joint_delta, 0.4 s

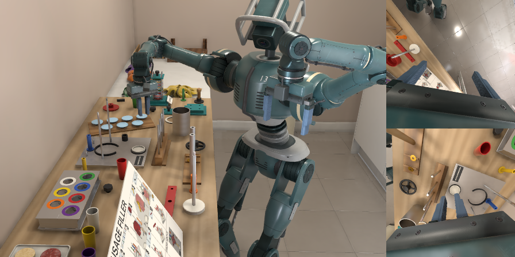R joints 121 66 -110 112 -75 93 -33, 402 -307 214, 0 0 -100, 98 -21 0, 20. L joints -21 129 44 92 -52 103 -152, 400 337 389, 0 0 -100, 0 100 0, 110. Torso joints 407. Base. Camera 1225 862 826, -61 -66 -43, -73 68 1

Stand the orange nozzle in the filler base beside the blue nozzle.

R500352518501554457598511 L500499500500500500500500 B500500500
